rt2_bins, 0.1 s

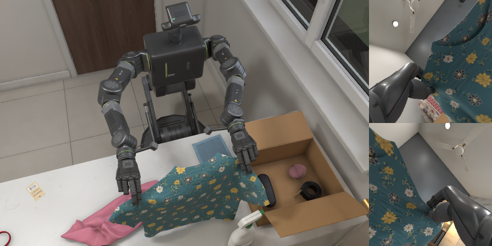R 837 -358 379, 81 -13 -57, 58 3 82, 0, tips 14 36 125, 24 50 126, 7 51 127, -10 43 56, -22 42 51. L 836 31 379, 81 8 -58, -58 24 -78, 0, tips 12 -38 125, 24 -47 125, 7 -51 127, -10 -43 56, -22 -42 51. Camera 1321 -344 1401, -58 18 -80, 29 96 0

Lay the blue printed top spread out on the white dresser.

0 124 128 123 128 127 127 255 128 128 128 128 128 128 128 128 128 128 128 128 128 128 128 124 128 124 128 128 130 255 128 128 128 128 128 128 128 128 128 128 128 128 128 128 128
